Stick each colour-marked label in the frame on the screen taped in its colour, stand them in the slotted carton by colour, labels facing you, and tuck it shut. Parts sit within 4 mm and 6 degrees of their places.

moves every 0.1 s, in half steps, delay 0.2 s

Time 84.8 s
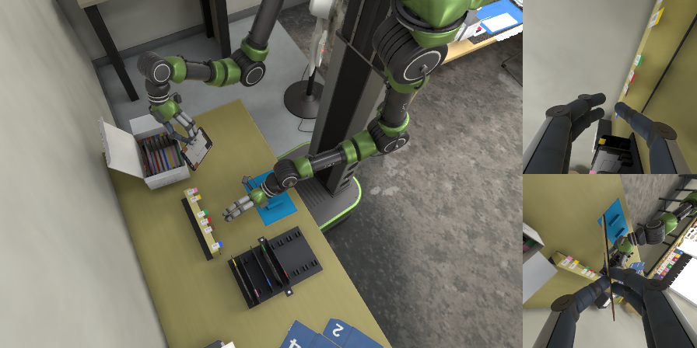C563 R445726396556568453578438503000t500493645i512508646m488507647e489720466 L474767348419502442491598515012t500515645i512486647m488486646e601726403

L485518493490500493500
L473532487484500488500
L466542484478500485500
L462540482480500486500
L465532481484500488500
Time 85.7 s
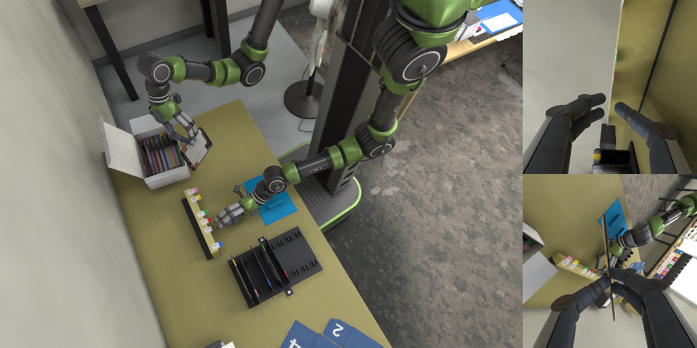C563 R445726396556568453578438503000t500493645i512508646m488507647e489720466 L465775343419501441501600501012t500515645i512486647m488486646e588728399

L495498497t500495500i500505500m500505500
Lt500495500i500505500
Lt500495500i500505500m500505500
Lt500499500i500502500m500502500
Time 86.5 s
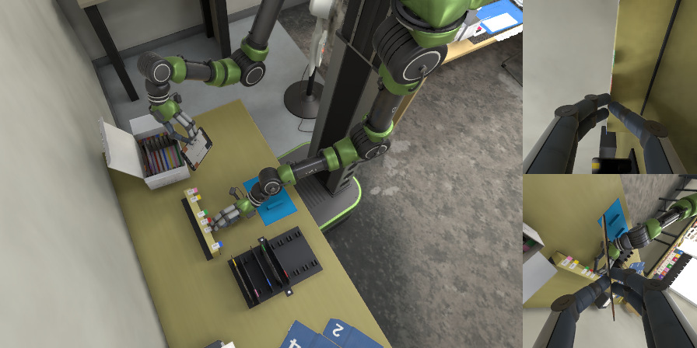C563 R445726396556568453578438503000t500493645i512508646m488507647e489720466 L463775342419502441502600500000t500507645i512493646m488493647e587728398

R503502495t500518491i500483491m500483492 L502496501t500498500i500502500m500501500
R503508484t500519490m500482491 L502492501t500501500i500500499m500500499
R504514473 L502488501t500502500i500498500m500498500
R503518466 L502482501t500504500i500496500m500497500
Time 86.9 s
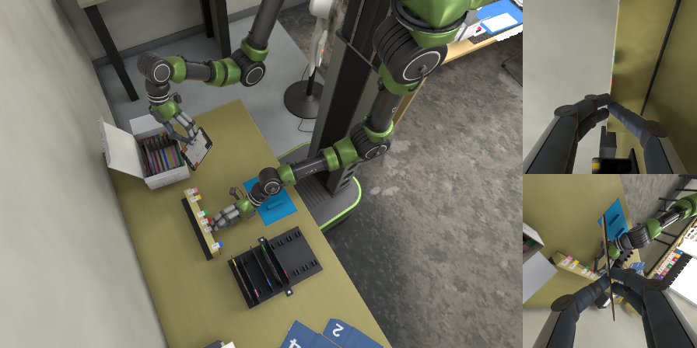C563 R445727396556568453578438503000t500493645i512507646m488507646e489720466 L463775342419502441502600500000t500507645i512493647m488493647e587728398

R504518462i500483491 L509474504t500505500i500495500m500496500
R504518462 L522466510t500507500i500494500m500495500
R504518462497502501500 L534458518503498503500t500507500
R504520462 L539454525507496510500t500506500m500497500
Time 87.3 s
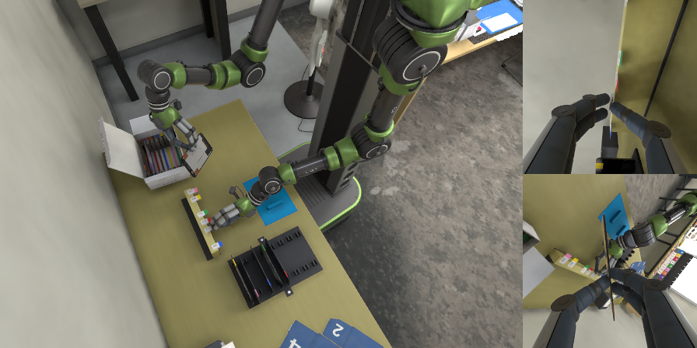C563 R445730390556568454578438503000t500493645i512507646m488507646e489719464 L464772343419502441502600501004t500511645i512490646m488490646e589728399

R504520462 L538448528513492519500t500504500
R504520462 L533446529519488526500i500499500
R504518462 L527446528523486531500
R502518461 L524446529524484533500
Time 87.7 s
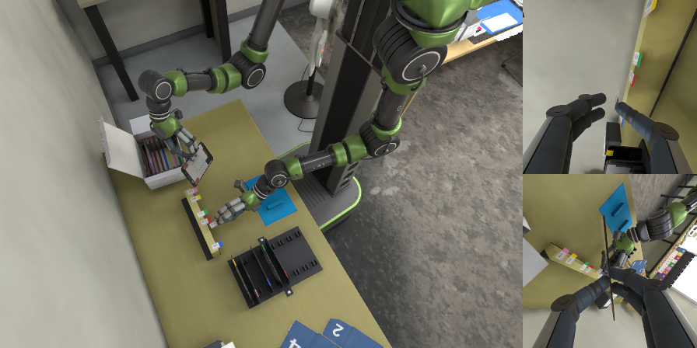C563 R445733384556568453578438503000t500493645i512507646m488507646e489718462 L470765346421500439496600505014t500518645i512486646m488486646e597727401

R502518461 L524446529524484533500t500499500
R502520461 L522444528523484535500
R504520462 L522444528523484535500t500498500
R504520462 L522444528525484536500
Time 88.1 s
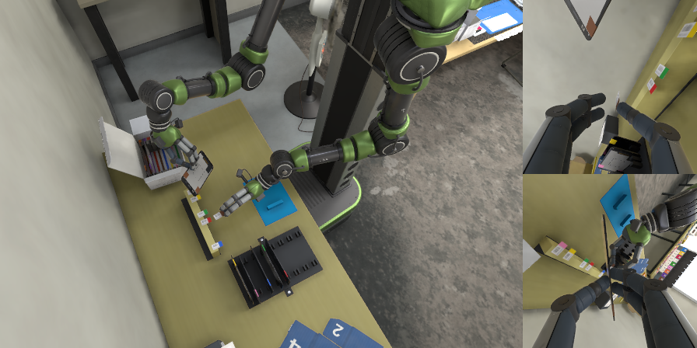C563 R446736377556568453578438503000t500493645i512507646m488507646e488717459 L474756350427495432477596517015t500518645i512486646m488486646e603726400

R504518462 L524444529526484534500t500498501
R504518462 L522444528524486533500
R503518464 L523444526524486533500
R502518463 L521446525524484533500
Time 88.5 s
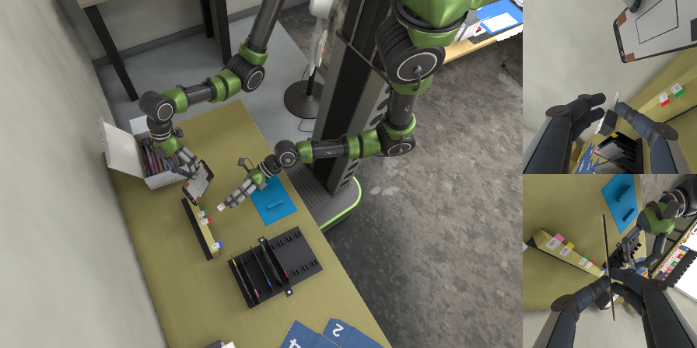C563 R446740371556568453578438503000t500493645i512507646m488507646e487716456 L477747355435492425457586528013t500516646i512486646m488486646e607725398

R506516463 L519450526522484532500
R513510467 L513456524521486530500
R521502474 L506468520517488525500t500504499i500496500m500496500
R532490479 L495480515513492519500t500505499
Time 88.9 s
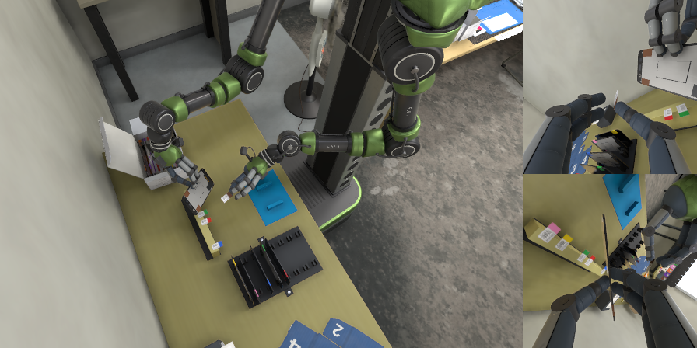C563 R447743365556568453578438503000t500493645i512507646m488507646e487714453 L481739359443491418440573534012t500515646i512486646m488486646e609724395

R543478487 L483496512508494512500t500506499m500496500
R554468494 L474508508
R554464498497500501500 L473512505
R548468500497496501500 L483510503502502501500
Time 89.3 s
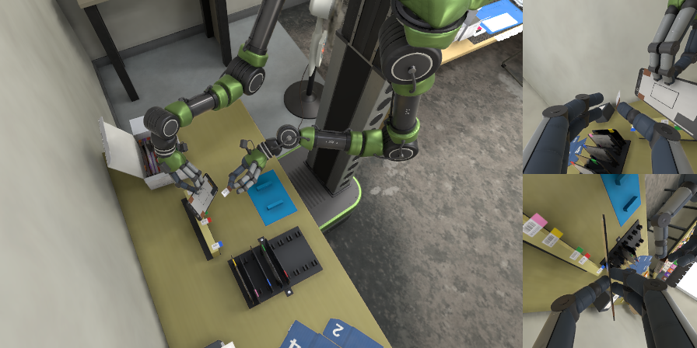C563 R452741361556568452579438503000t500493645i512507646m488507646e489715452 L479736361448492415432564536021t500520645i512482646m488482646e606725394

R538472498494492504500
R530476496490484508500 L500502500503504499500
R527480495486476511500 L500500500503506497500t500499500
R524482496481470513500 L501498498504508495500t500499501
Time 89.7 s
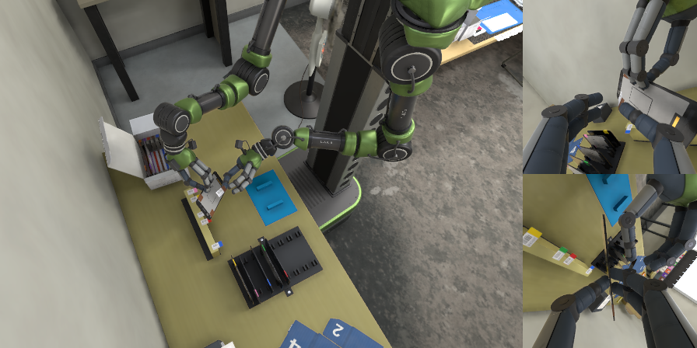C563 R459736361556568452579439506000t500493645i512507646m488507646e493716453 L477738361448492415431563537023t500522645i512482646m488482646e604725395

R523484498478468514500 L500498500507510494500t500498501
R521484499476466518500 L502498501507510494500
R518486499476464518500 L503496499506510496500
R515488500476462519500 L503498499506510496500t500499500
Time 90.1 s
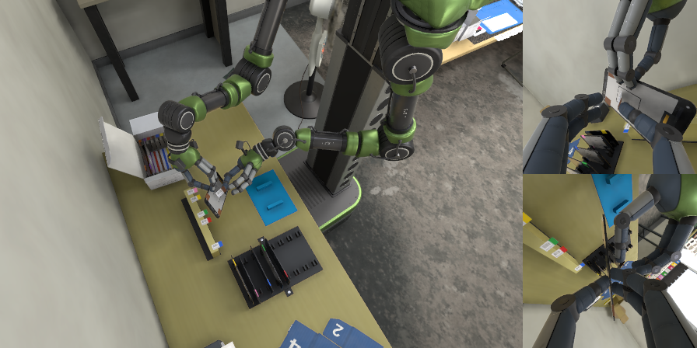C563 R463734360558568455581447525000t500493645i512507646m488507646e494717454 L476738361444496417435563542022t500520646i512482646m488482646e606725396

R513490500476464518500 L501496498506510496500
R511492501477466516500 L500498500506508496500
R506494501481474513500 L500498500504508495500
R504496502488484508500 Lt500500499
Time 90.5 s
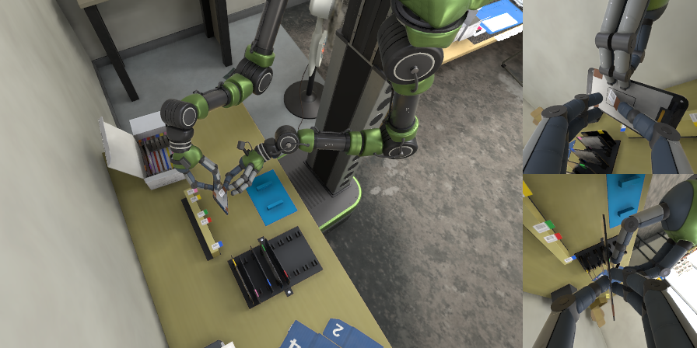C563 R465732360560568458578460548000t500493645i512507646m488507646e495718455 L476738360439500421439563547021t500519646i512482646m488482646e608724397

R502496501494492504500
L501498503500500500500
hold
hold
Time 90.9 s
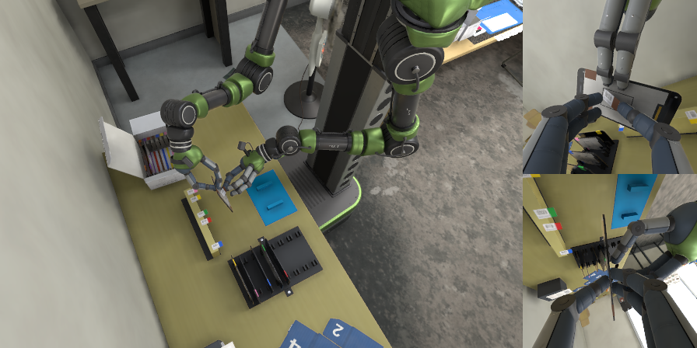C563 R466732359561568459575467558000t500493645i512507646m488507646e495718456 L476738360437503422441563550020t500519645i512482646m488482646e608724397

hold
R504494502494494499500 L501498503502502501500
R504488500485486500500 L502498501503504499500
R508488502479480501500 L502498501503506497500t500500501
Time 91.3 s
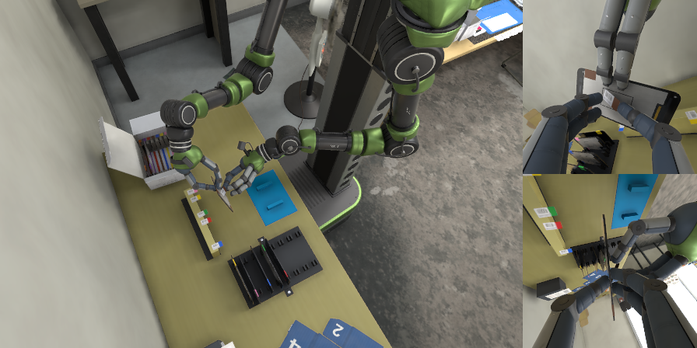C563 R466731359561568459575467558000t500493645i512507646m488507646e495718456 L476738360437503422441563550020t500519645i512482646m488482646e608724397

R509490504478476505500 L502498501503506497500
R510494507479476508500 L502498501503506497500t500501501
R510494507481476509500 L502498501503506497500
R508496506485478508500 L502498501503506497500
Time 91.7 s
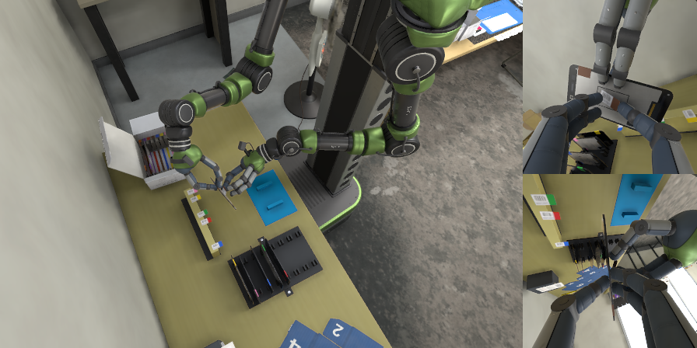C563 R467730359564565459569474567000t500493645i512507646m488507646e494719457 L476737360435504424443563552021t500519646i512482646m488482646e609724398

R506496505489482506500
R505498504491486505500
R505498504 L500500500501502498500t500503500i500497500m500497500
R505496503
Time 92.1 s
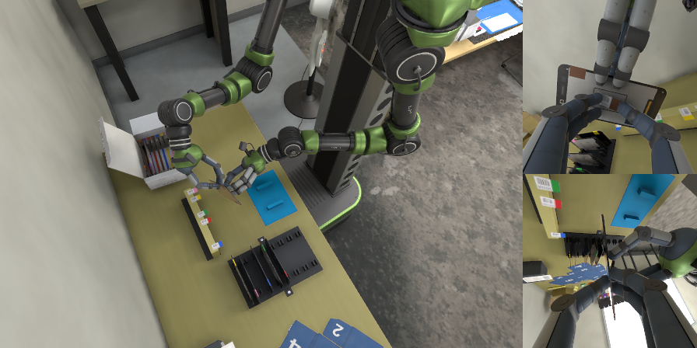C563 R468729360567564462560484578000t500493645i512507645m488507646e494719458 L476737360433507426445563555021t500520646i512482646m488482646e609724399

Lt500503499i500496500m500498500
Lt500501499
R504496500 Li500497501
hold
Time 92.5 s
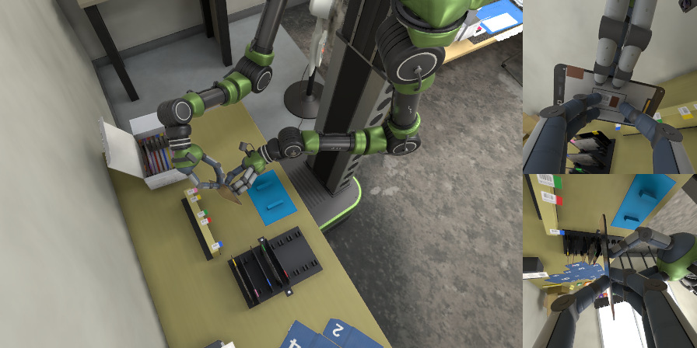C563 R468729360567564462558486580000t500493645i512507645m488507646e494719458 L476738360433508427446563556026t500523646i512480646m488479647e609724399

hold
hold
hold
R504490502499496502500 Li500499501
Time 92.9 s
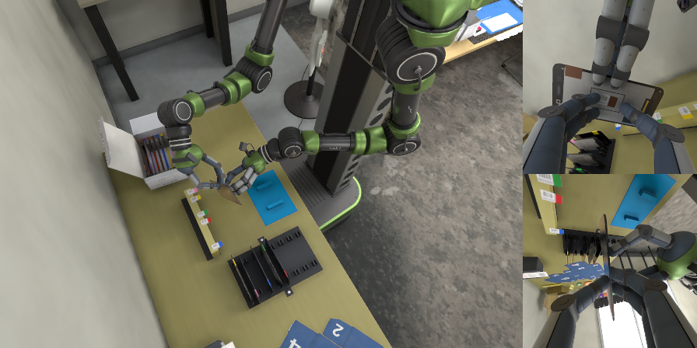C563 R469729360567564462559486580000t500493645i512507645m488507646e494719458 L476738360433508427446563556027t500522645i512478646m488479647e609724399

R504482502499492502500 L502498501502502501500
R504476500
R502476496 L502498501
R492482485 L506498507i500501500
R481490476 L511498514
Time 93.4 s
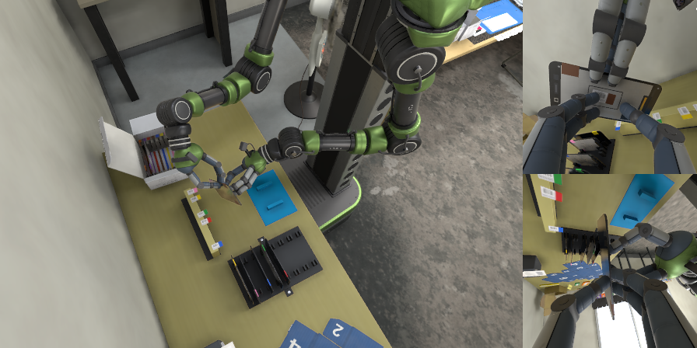C563 R469727360567564464557487581000t500493645i512507645m488507646e493718457 L476737360432508427446563557027t500522645i512477647m488479647e610724400

R481496478 L511498514
Li500501500
R495500496
R500498500497500501500
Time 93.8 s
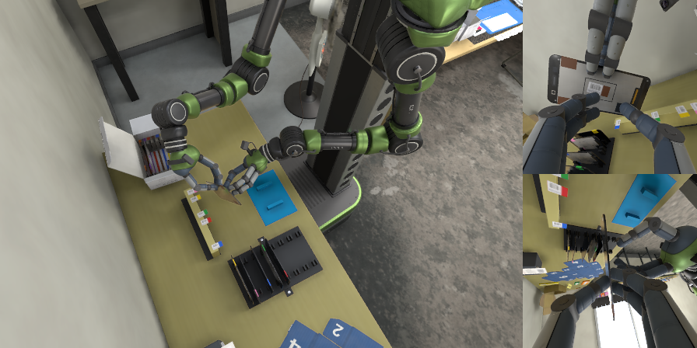C563 R467725356568564465556486582000t500493645i512507645m488507646e491716453 L477737361432508427447562557027t500522645i512478647m488479647e611723399

hold
hold
hold
hold
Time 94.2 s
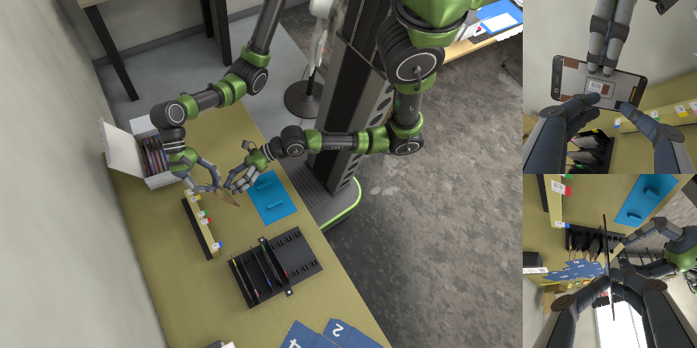C563 R466725356568564464556487582000t500493645i512507645m488507646e491716453 L478737362432508427447562557026t500522645i512479647m488479647e611723399

hold
L500500504
Rt500518491m500482491
hold
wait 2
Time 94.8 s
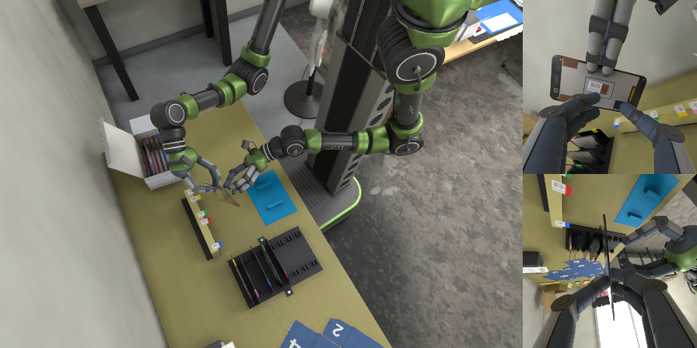C563 R466725356568564464556487582000t500493645i512507645m488507646e491716453 L478738362432508427447562557026t500522645i512479647m488479647e611723399

R482500496 L514496489513492501500t500496500i500506499m500505500
R462498491502500501500 L524494476524484505500
R446494503506502505500 L533492467536476508500i500506500m500505500
R442488521511506510500 L537492462540474510500t500496500m500503500
R441482541516510514500 L538494460541472510500t500499500i500501500
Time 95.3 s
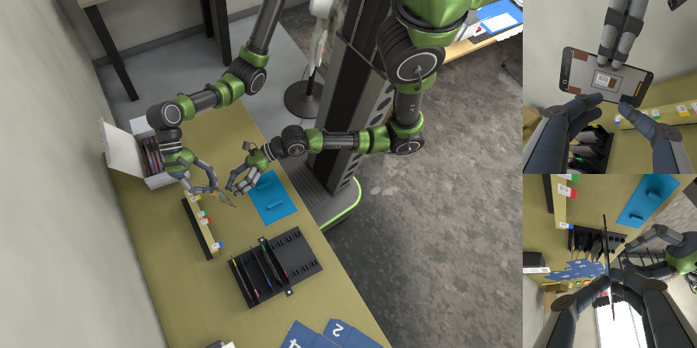C563 R461725355567565465556487582000t500493645i512507645m488507646e488714451 L480737359437515424441555559018t500519645i512484646m488483647e612723400

R443480555517512515500 L539494459541472510500t500492498i500506498m500507498
R446480563521512516500 L539496459543472511500t500499500i500502500m500501500
R446482565521512516500 L537496458543472511500t500493498i500506498m500506498
R446484565523512517500 L537498458544474509500t500502502i500498501m500498501
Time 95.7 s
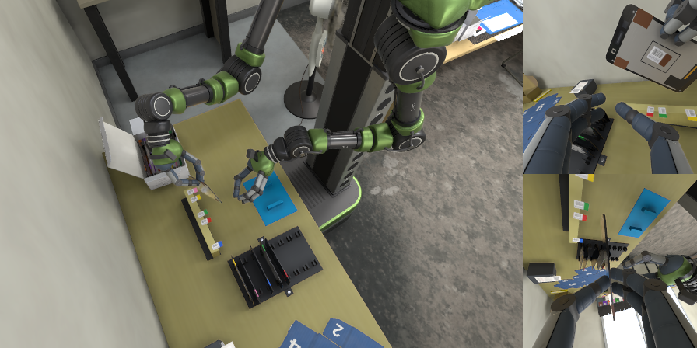C563 R452723362560573467562484577000t500493645i512507645m488507646e485713452 L487737352447530420429537561009t500514644i512488646m488488646e613723403

R446488565523512517500 L535500457542474509500
R443492566525512518500 L535502457541472510500
R446496565524512520500 L535504457541472510500t500501500
R444498564524512520500 L536504455541472510500
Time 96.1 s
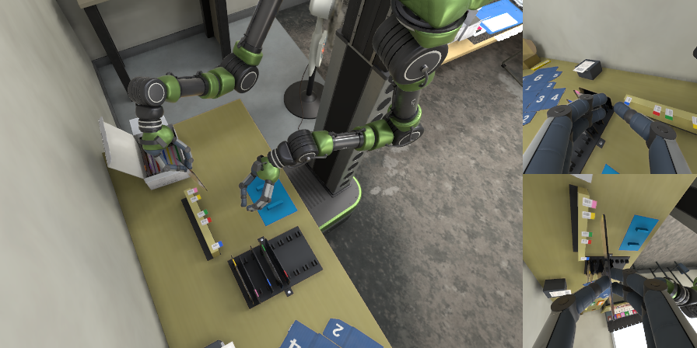C563 R442721373550582473569481570000t500493645i512507645m488507646e482712453 L493737344457547423419518556012t500515646i512486647m488487646e611723408

R444504564524514520500 L536506455542472509500
R445508562526514521500 L534506454542472509500
R445514562526514521500 L534508454541472510500
R445518561526514521500 L535510452541474510500
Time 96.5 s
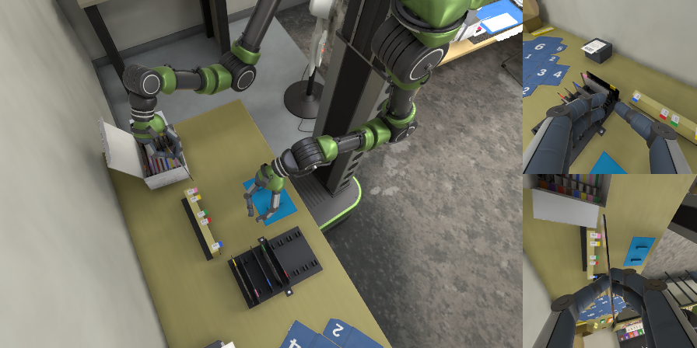C563 R434722382540589480575480563000t500493645i512507645m488507646e481712453 L498739338465561429412503547012t500515645i512486647m488486647e607723411

R446522559526514519500 L535512452543474511500
R447528557526514519500 L534512452543472511500
R448532555526514521500 L534514452542472509500
R447538553526514521500 L534516452542472509500
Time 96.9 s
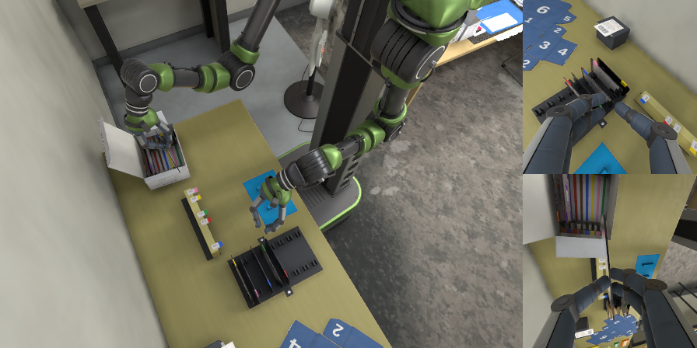C563 R423726393528596492583480553000t500493645i512507645m488507646e480712455 L504741330471576442405487530012t500515645i512486647m488486647e598725412

R448542551526514521500 L534518452542472509500
R450546550526514521500 L534520452541472510500
R451548548526514521500 L533520449541472510500
R456550543524512520500 L533522449541474510500
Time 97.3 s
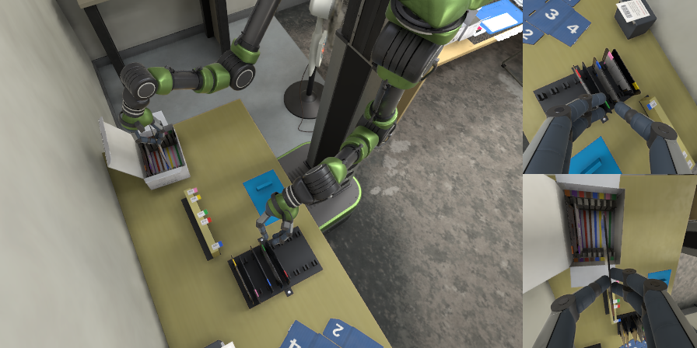C563 R414733401517598504588483544000t500493645i512507645m488507646e480713456 L509745322475587458403477510012t500515645i512486647m488486647e591727409

R461548537522512519500 L533524449544474509500
R472536527516508514500 L532526451544474509500
R485520517509506509500 L531526448542472509500
R494508508505502504500 L531528448541472510500
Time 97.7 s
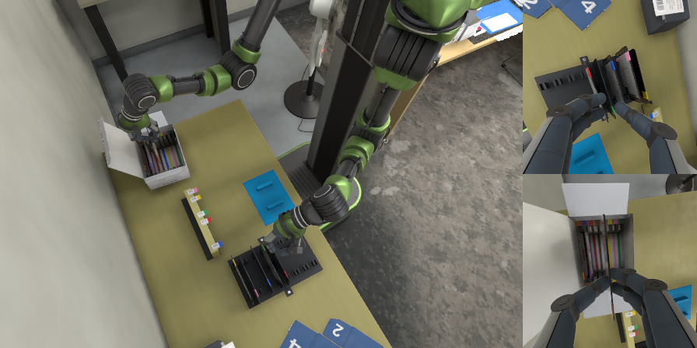C563 R407741408508598516593487536000t500493645i512507645m488507646e482714457 L514749314474594477405471489012t500515645i512486647m488486647e584728402

L531530448541472510500
L530532450541472510500
L529532452540474508500
L523526460532480506500
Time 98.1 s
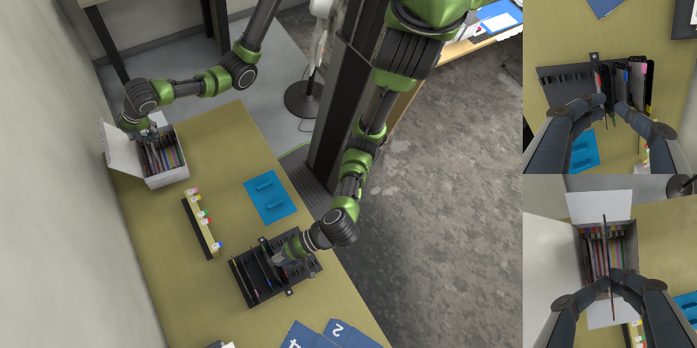C563 R406742409506598518593488534000t500493645i512507645m488507646e482714457 L519754306471596495410471468012t500515645i512486647m488486647e580728393

L517518473524486505500
L511510485
hold
hold
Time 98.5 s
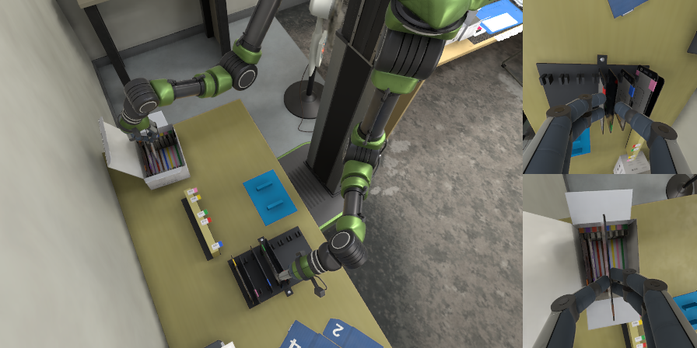C563 R406742408506598518593488534000t500493645i512507645m488507646e482714457 L522758300468594507414474455012t500515645i512486647m488486647e578728386

hold
R501514503 L501506503499498502500
R501532503 L503514503
R501558503 L505526504498500504500
R500574500498500499500 L506534505
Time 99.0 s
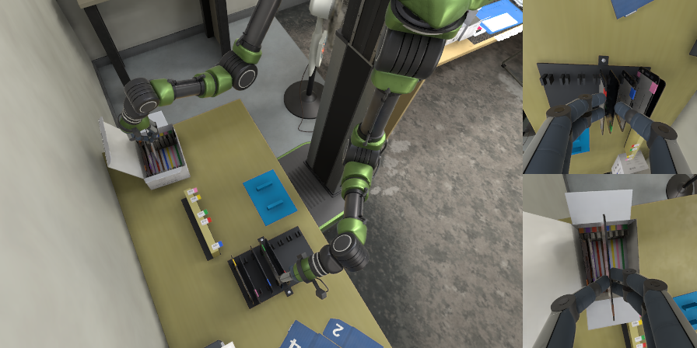C563 R406743409506598518593488535000t500493645i512507645m488507646e482714457 L522759300467594508415474454012t500515645i512486647m488486647e578728386

R501572498 L506540507497500503500
R503562497 L504540506
R504548495 L502536505
R504540495498500499500 L501532503t500496500i500504500m500504500
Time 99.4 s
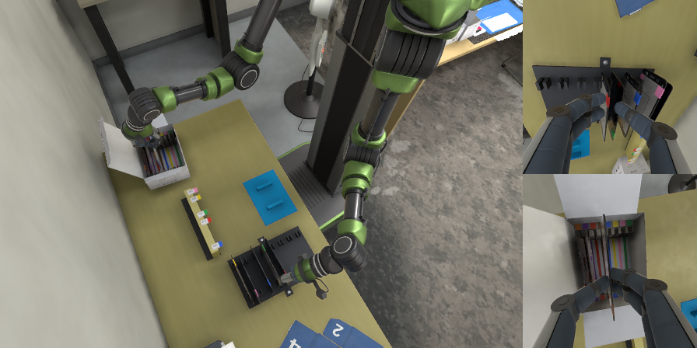C563 R406754408507598517593488534000t500493645i512507645m488507646e484715459 L523764301466594507415472454012t500515645i512486647m488486647e579728388

R502540501492500498500 L500522500i500505500m500505500
R499544506485500495500 L498512499t500495500i500505500m500505500
R495550515477500492500 Lt500495500i500506500m500505500
R495550520476500491500 Lt500495500i500505500m500505500
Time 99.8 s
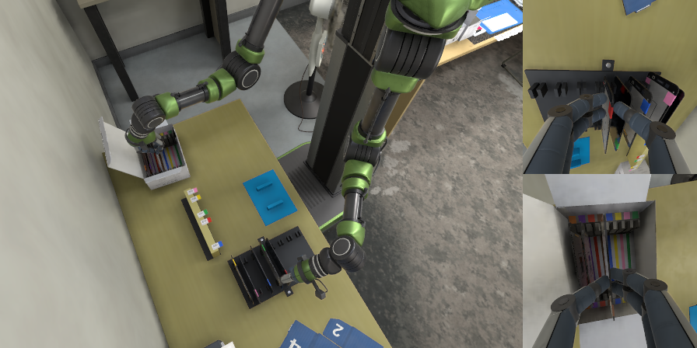C563 R406761407507599515593488535000t500493645i512507645m488507646e485716460 L523770301465594506416472454006t500512645i512489647m488489647e579728389

R497538516481500493500 Lt500498500i500502500m500505500
Lt500493496i500506497m500506497
Lt500485492i500512494m500512494
Rm500481490 Lt500479488i500517491m500516491
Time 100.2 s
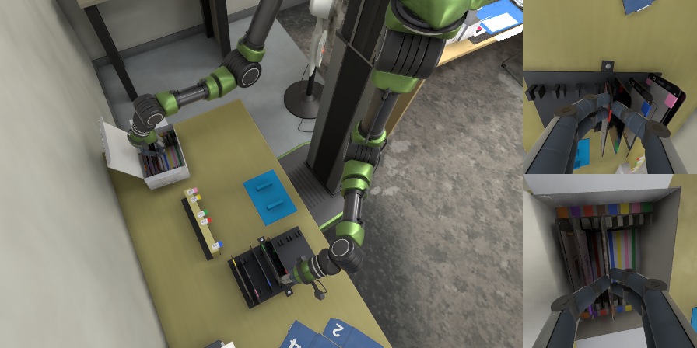C563 R405769410512599504592488536000t500493645i512507645m488507646e485718464 L522770301466594506416472454000t500510646i512492647m488493648e579728389

Lt500481489i500515492
Lt500481489i500516492m500517491
hold
Lt500481490
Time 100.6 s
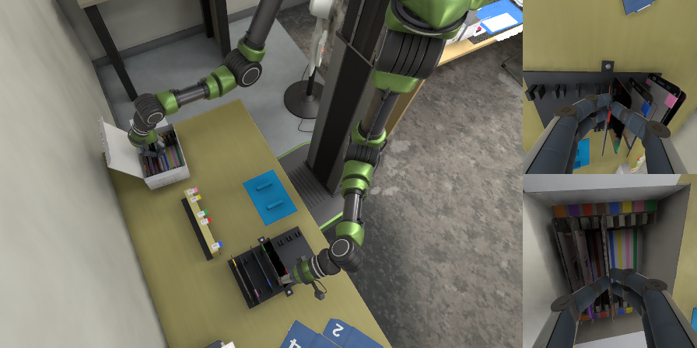C563 R405769410512599503592488536000t500493645i512507645m488507646e486718464 L522770301466594506416472454000t500507644i512494646m488493646e579728389

L501496503
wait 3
Rt500509496i500491496m500490496 L500486500509500486500
R501496503t500501500i500499500m500499500 L498476499517500473500
R501494503t500499500i500502500m500501500 L495464497521500464500
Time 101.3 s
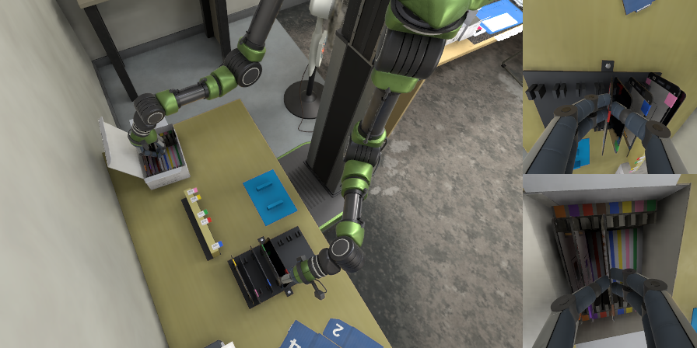C563 R405769410512599503592488536000t500493645i512507646m488507646e486718464 L523769301467594507415474454000t500507644i512494646m488493646e579728388

R502486501t500498500i500503500m500503500 L496456498522500462500
R504452500t500497499i500503499m500503499 L502434501518500466500
R514416498497502503500t500501499i500499499m500499499 L506412505514500475500
R538400494492506507500t500493500i500507500m500507500 L509392513506502487500
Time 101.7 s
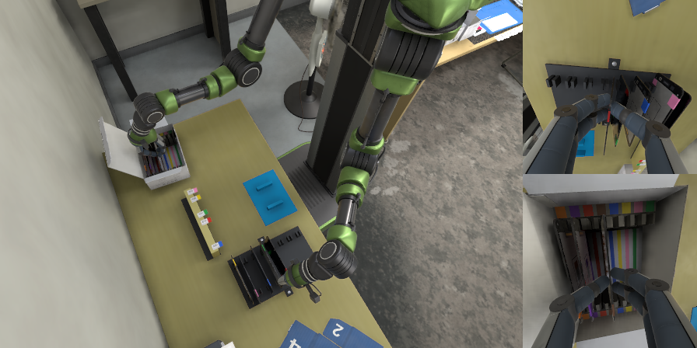C563 R405767410512599503592488536003t500490645i512510646m488510647e486718464 L522763300486597518412496453000t500507644i512494646m488493646e575726378

R566406486488510512500t500492500i500506501 L503384521500504496500
R589420480483514517500 L484398539491510505500
R603430473482516520500t500496500i500503501 L460420558485516513500
R609436469478518523500 L440444578477522520500
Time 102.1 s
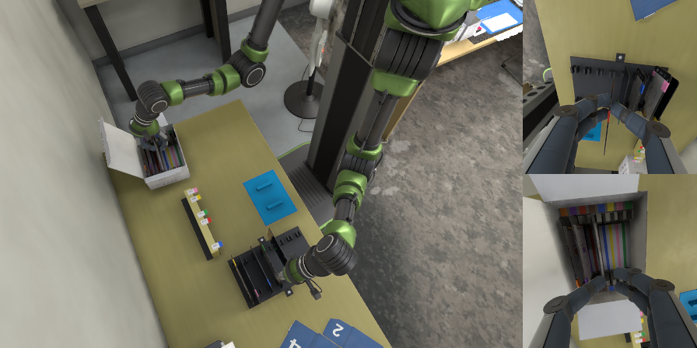C563 R414752407506600497594496533015t500483645i512515646m488516647e492721466 L522746303491598519411501454000t500507644i512494646m488493646e572725374

R613440466477518525500 L426458587474524523500
R614444465476518524500 L419466593473526525500
R613446460476520524500 L417468594472528527500
R613448456475520526500 L418470592470528526500
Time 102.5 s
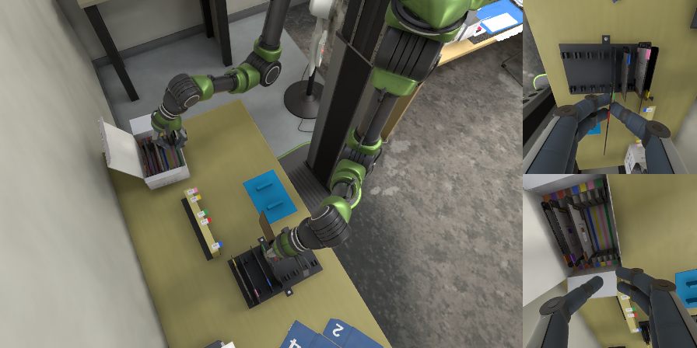C563 R431742401491598485597512522017t500482645i512517647m488517647e506726472 L511738316482598507407485467000t500507644i512494646m488493646e574727384

R612450453474520528500 L418470592470528526500
R611454450474520528500 L418470592470526526500
R610458448474522528500 L418470592472526527500
R608462444472522527500 L418470592472528527500
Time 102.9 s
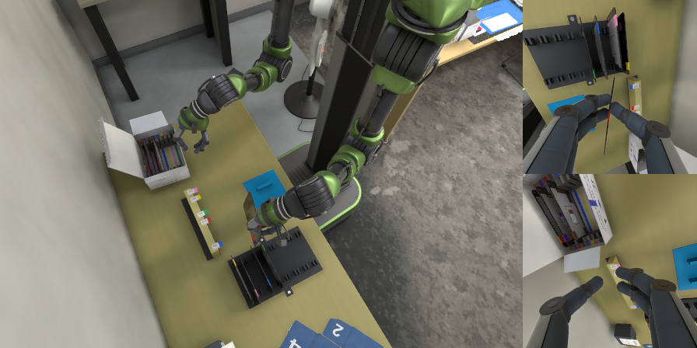C563 R447735394476594474596527510018t500482645i512517647m488517647e513727476 L499734328471596496406470483000t500507644i512494646m488493646e577728392

R605466441472522527500 L418470592472528527500
R602470437471520529500 L418470590470528526500
R597474435473520529500 L421470589470526526500
R582480441476518524500 L432474576476524524500
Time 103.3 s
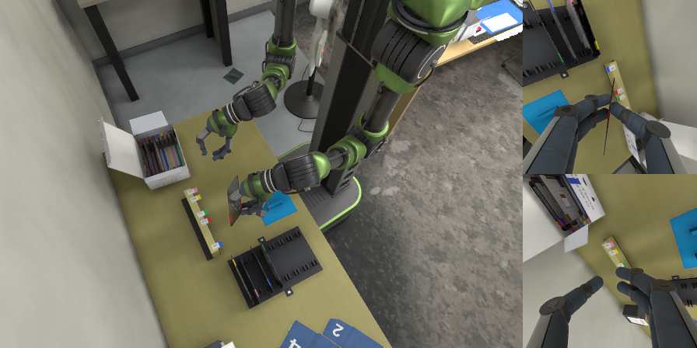C563 R463729385458584465590542493018t500482645i512517647m488517647e518728479 L485729342456589487410456504000t500507644i512494646m488493646e582728398

R565484455480514519500 L447480561481518518500
R541490473 L466488539488512512500
Lt500482491m500518491
hold
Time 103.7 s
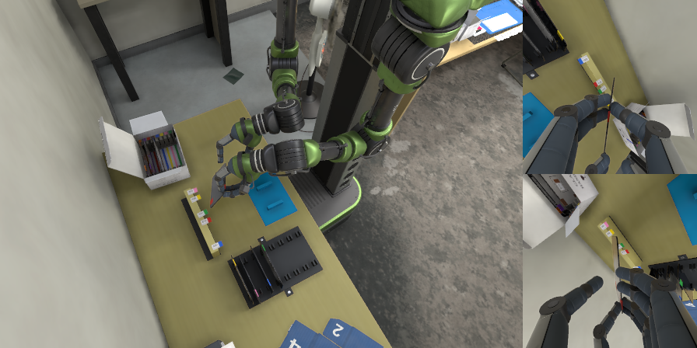C563 R477725375443572460582553478018t500482645i512517647m488517647e521727473 L473725354444580481418448522000t500507644i512494646m488493646e586728399

hold
hold
L501498503502500501500
hold
hold
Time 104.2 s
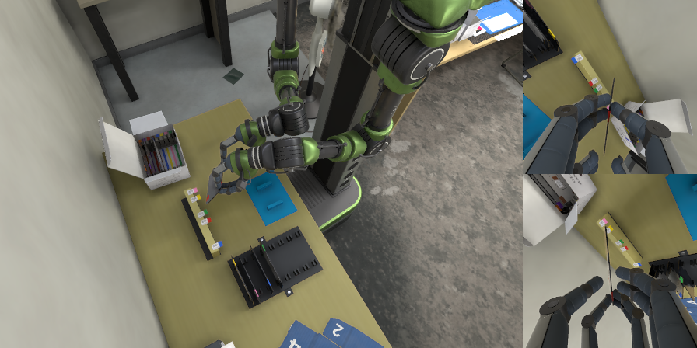C563 R477725374443571459582553477018t500482645i512517647m488517647e521727473 L472724355442579481419447523000t500507644i512494646m488493646e586728399

R493508497500502500500
R485518489
R477526483499502502500
R472530480t500503501i500496500m500495500
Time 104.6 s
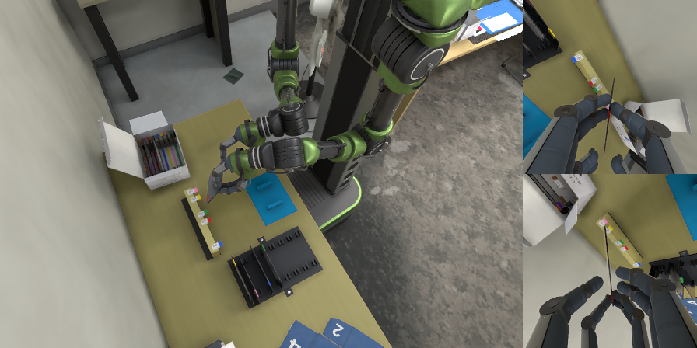C563 R477726374443571460582553477018t500482645i512517647m488517647e521727473 L472724355442580481419447523000t500507644i512494646m488493646e586728399

R474528484t500504501i500495500m500494500
R479524488t500504500i500495500
Rt500506500i500495500m500494500
Rt500506500i500495500m500494500
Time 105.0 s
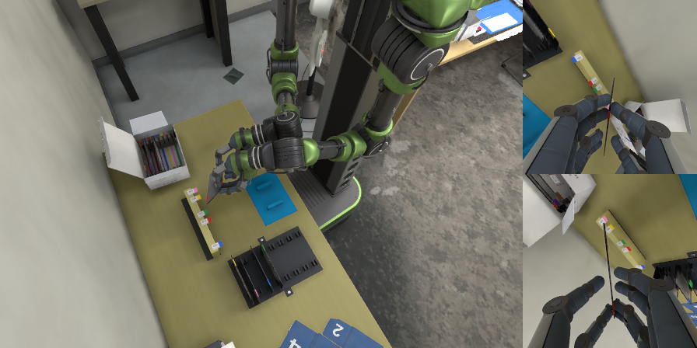C563 R473730371442571460581553476011t500485646i512513647m488513647e520727471 L472724355442580481419447523000t500507644i512494646m488493646e586728399

R500502500t500505500i500495500m500494500
Rt500506500i500495500m500495500
Rt500503498i500498499m500497498
Rt500509495i500494497m500492496
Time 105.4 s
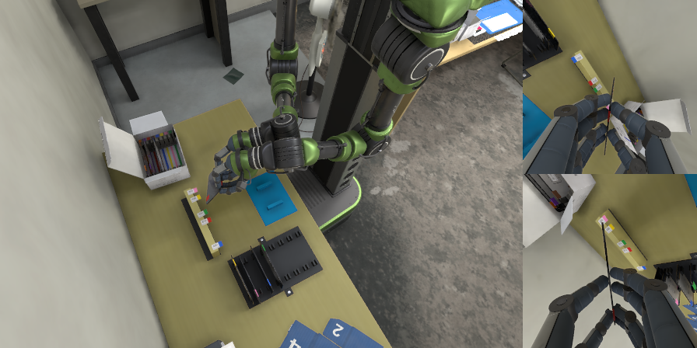C563 R471732370442571460581553476000t500490646i512508647m488507648e520727471 L472724355442579481419446523000t500507644i512494646m488494646e586728399

Rt500515491i500489494m500487493 Lm500518490
R501498503t500516491i500488494m500486493
Lt500491496i500508497m500510496
Rt500515493 Lt500500501i500501500m500500501
